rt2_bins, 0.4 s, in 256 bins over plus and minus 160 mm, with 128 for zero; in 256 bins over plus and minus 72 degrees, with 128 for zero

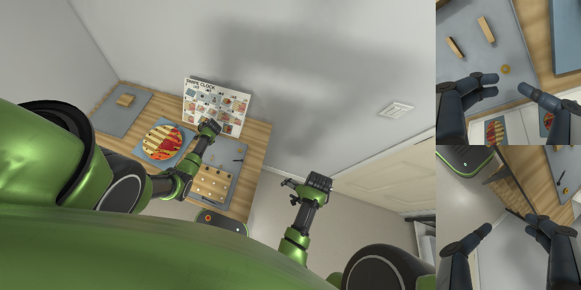R 385 -253 978, 24 35 -91, 52 74 42, 56, tips 0 -37 145, 12 36 147, -12 36 147. L 549 266 904, 0 0 -100, 50 87 0, 28, tips 0 23 129, 12 -22 130, -12 -22 130. Base. Camera 93 22 1828, 43 16 -89, 34 -94 0

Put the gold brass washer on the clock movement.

0 128 128 128 128 128 128 142 128 128 128 128 128 128 128 128 128 123 125 103 128 128 135 193 128 128 128 128 128 128 128 128 128 128 128 128
